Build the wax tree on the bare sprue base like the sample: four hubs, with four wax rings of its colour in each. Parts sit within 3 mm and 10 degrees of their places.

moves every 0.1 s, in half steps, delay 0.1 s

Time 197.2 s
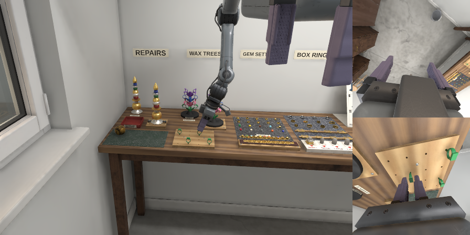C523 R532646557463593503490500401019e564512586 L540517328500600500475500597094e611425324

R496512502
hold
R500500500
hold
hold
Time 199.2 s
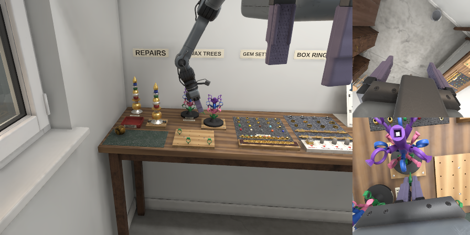C523 R539637597539592492497493400010e541506587 L540517329500600500475500597094e611425324

R515510498
R507506498500500497500
hold
hold
hold
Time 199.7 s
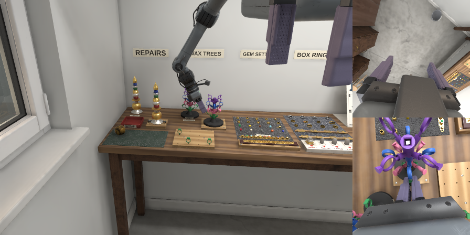C523 R543638598546588490497491400010e540512584 L541517328500600500475500597094e611425324

hold
hold
R504502501497504497500
R507504501496506496500
R506506500497504497500
R506506500
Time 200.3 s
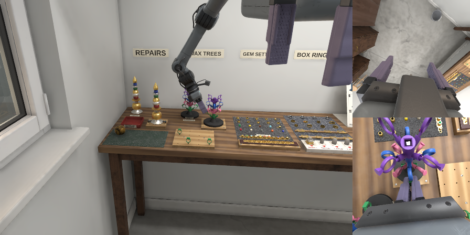C523 R544639598547587487494489401010e539514583 L540517328500600500475500597094e611425324

R508506500
R511506499
R508508500500500497500
R506508500500500492507
hold
